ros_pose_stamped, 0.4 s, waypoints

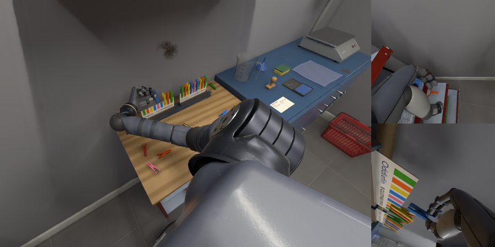R 521 -467 171, -40 -91 -7, 91 -40 2, 9, tips 15 33 123, 24 57 125, 6 57 124, -10 43 55, -22 42 51. L 551 350 211, 0 0 -100, -98 -19 0, 36, tips 15 -21 124, 24 -72 125, 6 -73 125, -10 -40 66, -21 -39 60. Base. Head -58 52. Camera 90 -64 663, 33 -53 -79, -85 -53 0
right_pose: {position: {x: 0.5208, y: -0.4667, z: 0.1708}, orientation: {x: 0.616, y: 0.393, z: -0.569, w: 0.378}}
right_gripper: {position: 0.0089}
right_thumb: {thumb_x: 0.0154, thumb_y: 0.0331, thumb_z: 0.1232}
right_index: {index_x: 0.0235, index_y: 0.0570, index_z: 0.1248}
right_middle: {middle_x: 0.0056, middle_y: 0.0570, middle_z: 0.1239}
right_ring: {ring_x: -0.0099, ring_y: 0.0430, ring_z: 0.0555}
right_little: {little_x: -0.0220, little_y: 0.0418, little_z: 0.0506}
left_pose: {position: {x: 0.5509, y: 0.3502, z: 0.2111}, orientation: {x: 0.772, y: -0.636, z: 0.002, w: 0.000}}
left_gripper: {position: 0.0364}
left_thumb: {thumb_x: 0.0152, thumb_y: -0.0211, thumb_z: 0.1239}
left_index: {index_x: 0.0237, index_y: -0.0724, index_z: 0.1251}
left_middle: {middle_x: 0.0064, middle_y: -0.0726, middle_z: 0.1251}
left_ring: {ring_x: -0.0099, ring_y: -0.0404, ring_z: 0.0661}
left_little: {little_x: -0.0211, little_y: -0.0395, little_z: 0.0597}
base: {forward: 0.0000, left: 0.0000, turn_left: 0.000}
head: {pan: -1.015, tilt: 0.903}

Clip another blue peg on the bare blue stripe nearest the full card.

right_pose: {position: {x: 0.5115, y: -0.4864, z: 0.1511}, orientation: {x: 0.614, y: 0.394, z: -0.570, w: 0.377}}
right_gripper: {position: 0.0013}
right_thumb: {thumb_x: 0.0197, thumb_y: 0.0562, thumb_z: 0.1141}
right_index: {index_x: 0.0212, index_y: 0.0445, index_z: 0.1199}
right_middle: {middle_x: 0.0056, middle_y: 0.0480, middle_z: 0.1199}
right_ring: {ring_x: -0.0100, ring_y: 0.0428, ring_z: 0.0556}
right_little: {little_x: -0.0217, little_y: 0.0417, little_z: 0.0506}
left_pose: {position: {x: 0.5503, y: 0.3490, z: 0.2111}, orientation: {x: 0.773, y: -0.635, z: 0.005, w: -0.004}}
left_gripper: {position: 0.0362}
left_thumb: {thumb_x: 0.0153, thumb_y: -0.0206, thumb_z: 0.1239}
left_index: {index_x: 0.0237, index_y: -0.0723, index_z: 0.1250}
left_middle: {middle_x: 0.0063, middle_y: -0.0727, middle_z: 0.1251}
left_ring: {ring_x: -0.0100, ring_y: -0.0409, ring_z: 0.0647}
left_little: {little_x: -0.0207, little_y: -0.0395, little_z: 0.0597}
